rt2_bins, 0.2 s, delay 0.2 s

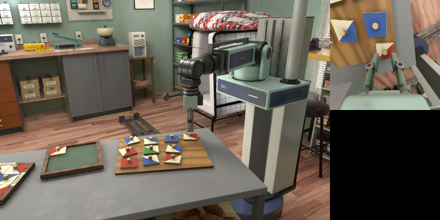R 511 164 62, 0 0 -100, -53 -85 0, 31. Base. Camera 1031 948 475, -44 -83 -34, -88 47 -3

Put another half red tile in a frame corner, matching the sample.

0 128 128 123 128 128 128 172 128 128 128
